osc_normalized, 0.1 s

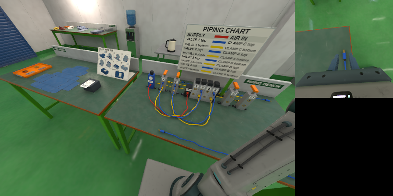R 265 -544 70, -4 -42 -91, -99 11 0, 32. Base. Camera 3 172 607, 70 20 -69, 27 -96 0

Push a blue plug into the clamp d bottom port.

[0.004, 0.007, -0.069, 0.000, 0.000, 0.000, 0.43, 0.000, 0.000, 0.000]
